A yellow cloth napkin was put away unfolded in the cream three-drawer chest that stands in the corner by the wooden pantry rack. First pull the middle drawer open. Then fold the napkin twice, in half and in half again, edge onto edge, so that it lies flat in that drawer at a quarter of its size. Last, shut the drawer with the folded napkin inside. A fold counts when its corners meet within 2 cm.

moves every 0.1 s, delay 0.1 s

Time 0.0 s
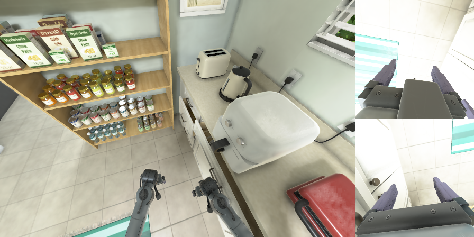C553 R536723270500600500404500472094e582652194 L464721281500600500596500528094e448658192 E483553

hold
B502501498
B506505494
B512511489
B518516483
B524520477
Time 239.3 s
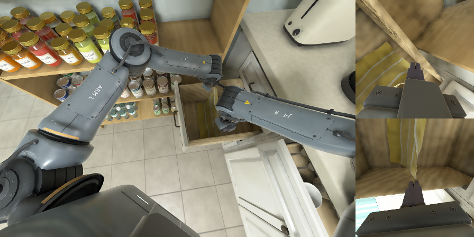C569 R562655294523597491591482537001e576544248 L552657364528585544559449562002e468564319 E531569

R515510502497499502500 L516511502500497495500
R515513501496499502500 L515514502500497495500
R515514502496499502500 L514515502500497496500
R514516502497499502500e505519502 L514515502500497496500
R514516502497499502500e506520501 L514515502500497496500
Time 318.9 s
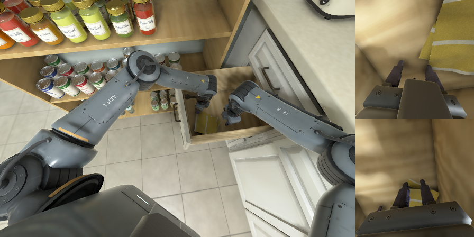C569 R570666309512599498513497401029e581560249 L535685339504600509460510409060e471576318 E531569

R499510503501500501500
R497515504501500502500
R496518504501500503500
R496520504502500503500
R496520504502500502500
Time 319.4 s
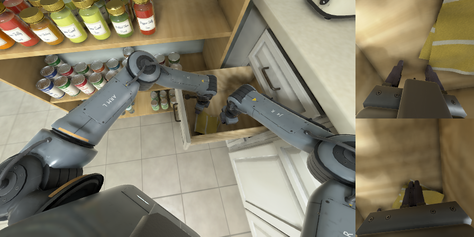C569 R568675311508600500513499401000e581567250 L535685339504600509460510409060e471576318 E531569

R497519503
R497517501500500501500
R498515501
R499514500
R499509500
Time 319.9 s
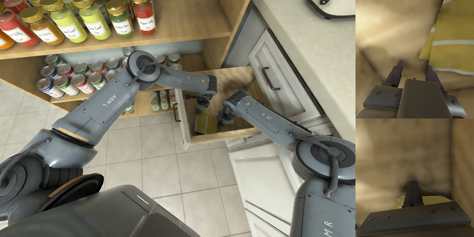C569 R567684312507600501513500401000e579574251 L535685339504600509460510409060e471576318 E531569

R499505499 L499501499
L499501496500501501500
L498500492500502501500
L497500489501502502500
L497500489501502502500
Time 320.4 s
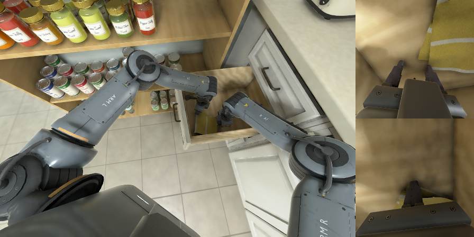C569 R566685312507600501513500401000e579575251 L534685336502599510458510410060e471576318 E531569

L498501489501503502500
L497501490501503502500e503494498
L497500490e501494499
L498501493500501501500
L499501497
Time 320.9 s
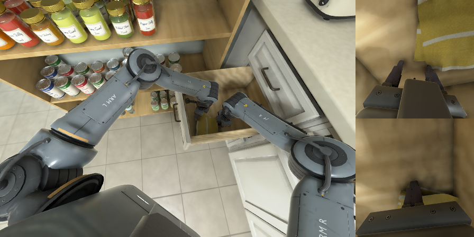C569 R567686312507600501513500401000e578575251 L533685331500599511454510412059e472575317 E531569

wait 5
R500501499
hold
hold
L501500499
L502500499500501499500
L504500499500502499500
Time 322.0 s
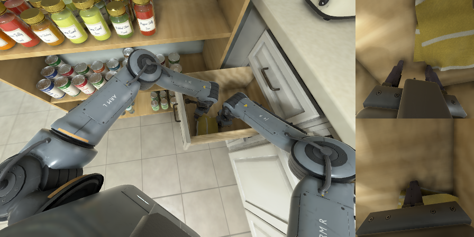C569 R567686311507600501513500401000e579575251 L533685330500599511454509412060e472575317 E531569

L506500499499502498500
L508500498499502498500
L507499498499501498500
L505499498499501498500
L503500499
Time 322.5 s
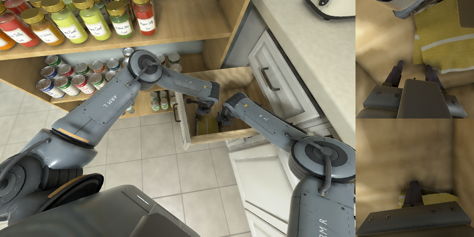C569 R567686311507600501513500401000e579575251 L536685330503600509452510413060e472575317 E531569

hold
L501500500500500499500
hold
hold
hold
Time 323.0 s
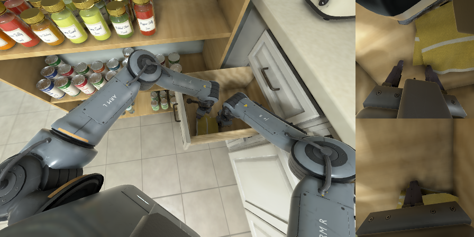C569 R567686311507600501513500401000e579575251 L537685330505599509451510413060e472575317 E531569

L501500499
L502501500
L503501500
L504501500
L503501499
L502501499
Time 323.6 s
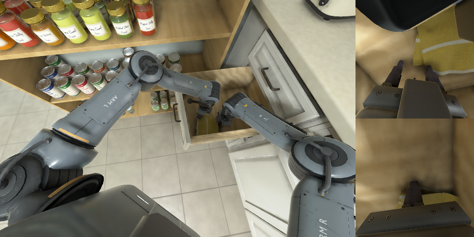C569 R567686311507600501513500401000e579575251 L538685330505600509451510413060e473576316 E531569

hold
hold
hold
R499501502 L500501502
R499501505501500500500 L500501505
R498501508 L499501508
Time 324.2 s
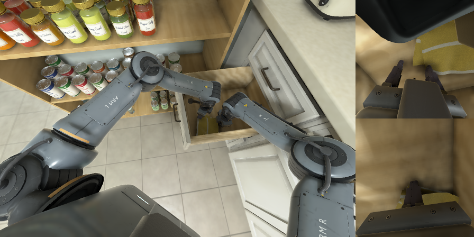C569 R566686312507600501513500401000e578575252 L539685330505600509451510413060e473576316 E531569

R498501511502500500500 L498500511
R498501512 L497500512
R498500511501500500500 L498501512
R498500509501500500500 L499501509
R499501506 L499500506
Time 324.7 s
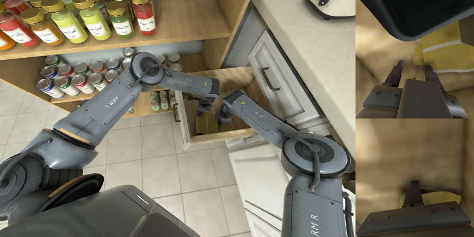C569 R566686318507600504513503401000e574577254 L538685336505600509451510413060e473576316 E531569

R500501503501500500500
L500501501
L500501501
hold
hold
R500500503501500500500 L501500503500501500500
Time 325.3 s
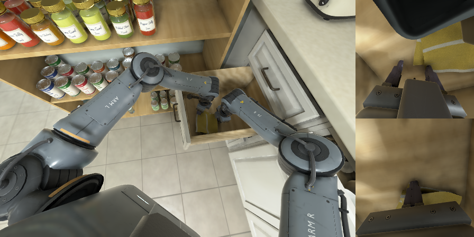C569 R566686319506600504513504401000e574577254 L538685337505600508451510413060e473576316 E531569

R501500506 L502500506
R503500510502500501500 L503501509
R504500512503500501500e500508500 L504500512500501499500
R505500513503500501500 L505500514500502499500
R504500513502500501500 L504500513
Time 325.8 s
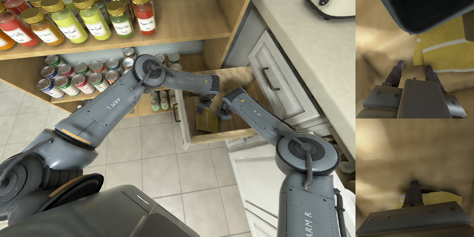C569 R567685324505600508513508401000e573579254 L540684342506600508449509414060e475577315 E531569

R503501513502500501500 L504500512501502499500
R503500511503500501500 L504500510502504498500
R502500507 L503499506505506497500
L503498501508509495500e483497511
L502497499509511494500
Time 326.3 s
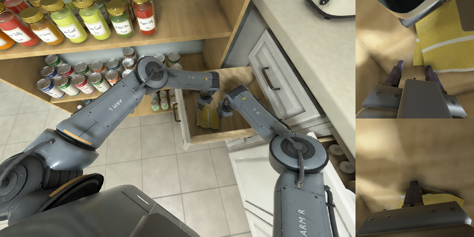C569 R569685329504599511513511401000e570581255 L542684346510599512443516419060e473577316 E531569

L501497498510510494500
L501498498508508495500
L501499498505506497500
L501500499503503498500
L500500499501501499500
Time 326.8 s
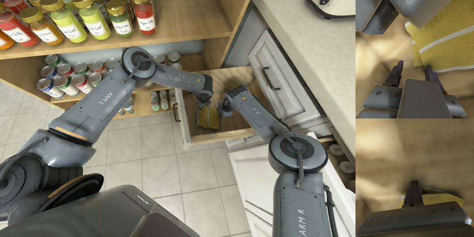C569 R568685329504599511513511401000e570581255 L542682346521595523434531432060e466574320 E531569

R500501500
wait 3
L500501499
L500502499
hold
hold
L498502498502500499493
L497503496503500497486
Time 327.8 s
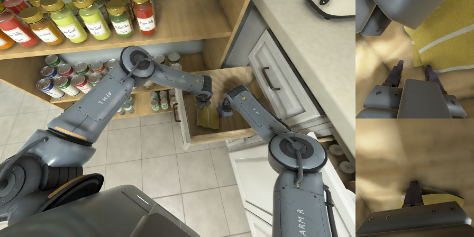C569 R569685329504599511513511401000e570581255 L542682345522594524434533433059e466574320 E531569

L496503495503500497500
L495504495503500497479
L496504496
L498503497501500499492
L497503497
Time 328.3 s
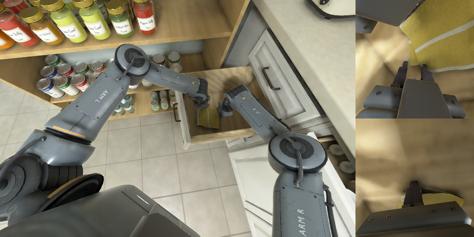C569 R569685329504599511513511401000e570581255 L541683343526592528435538434032e462574322 E531569

L497502497500500500493
L497503497
L497502498
L498503498499500501500
L498503498498500502500
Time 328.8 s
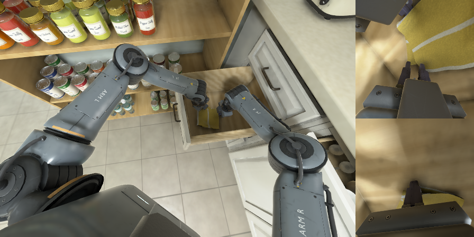C569 R569685329504599511513511401000e570581255 L540683342527592528435539434024e461575322 E531569

L499504499495500506500
L499505500491500509500
L499506500489500511500
L499506500488500512500
L499507499487500512500
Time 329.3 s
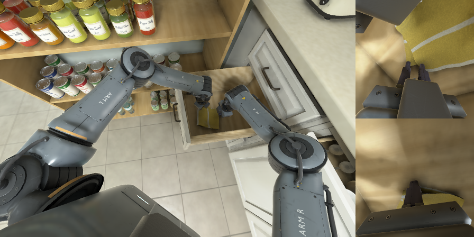C569 R569685329504599511513511401000e570581255 L540684343513598514431519430024e471577317 E531569

L498506499488500511500
L499505499492500508500
L499503499496500505500
hold
hold
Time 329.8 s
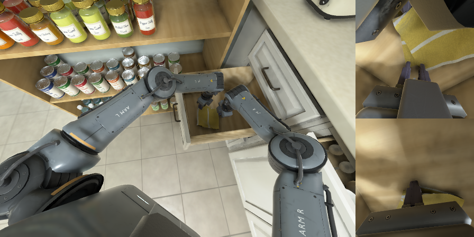C569 R569685329504599511513511401000e570581255 L540686343499600498430498429024e483582308 E531569

hold
hold
R500497499 L499500499500499500500
R500492499 L499497499501499499500
R501484498 L500492500503498498500
R501479497 L500487502504497498500
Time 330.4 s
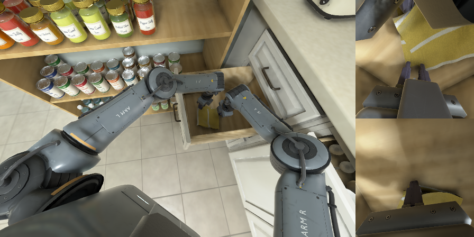C569 R569683329504599511513511401000e572578255 L540685342500600499431499428024e481580311 E531569

R499478494499501500500 L502486503503496497500
R492480489499502500500 L503487504503494497506
R481487481498503499500 L503491507503491498500
R471493473497505499500 L506495509502489499500
R465497469496506499500e503491499 L507499511501487499500
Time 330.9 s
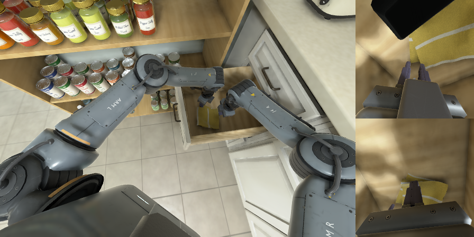C569 R563673322505599509509509401000e579570251 L541678345504600506440507420030e478577313 E531569

R462498467496507499500e499493501 L509499511501486499500
R462499468496507498500e497499502 L508499512501487499500e515511487
R465499470496506499500 L508499511501488499500e516514487
R474500477496504499500 L505501507501490500500e514510488
R484499486498503499500 L505498505501494500500
